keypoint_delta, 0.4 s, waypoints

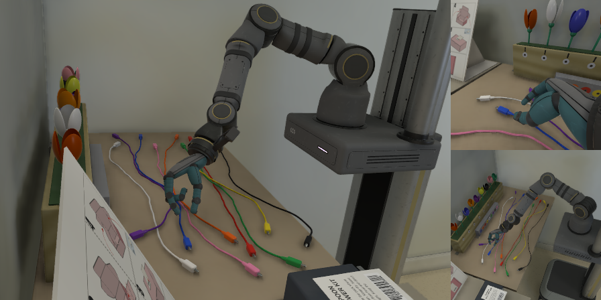R -42 362 681, 22 76 -61, -95 3 -31, 9, tips 13 24 105, 13 55 105, 5 36 63. Base. Camera 413, 3 33 94, 100 -10 0

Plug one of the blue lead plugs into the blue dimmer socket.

R511539466499497493490495491t500500500i500500500m500500500 B500500500
